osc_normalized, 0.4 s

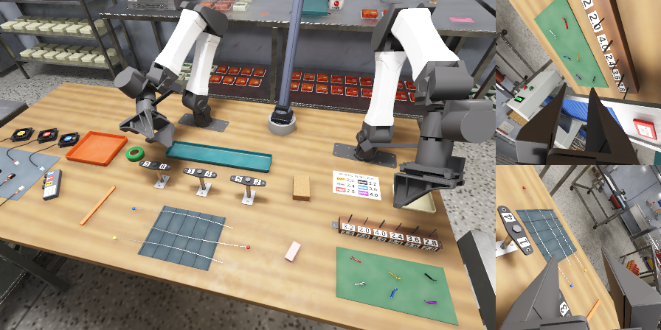R 360 -243 178, 80 52 -29, 49 -30 82, 59. L 344 352 139, 60 12 -79, -69 57 -44, 32. Camera 761 161 619, -63 -25 -73, -34 94 -4

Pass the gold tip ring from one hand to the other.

[0.406, 0.397, 0.138, -0.315, -0.302, 0.412, -0.41, 0.349, 0.127, -0.287, 0.048, 0.459, 0.179, 0.36]
